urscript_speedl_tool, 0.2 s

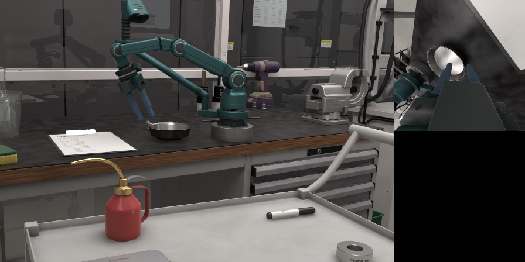R -165 250 1553, 40 91 8, -84 33 43, 36. Camera 1244, 1 19 98, 100 -3 0

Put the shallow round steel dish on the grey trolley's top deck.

speedl(in_tool([-0.039, 0.026, 0.084, -0.10, -0.17, -0.35]), a=5)
rq_move(139)
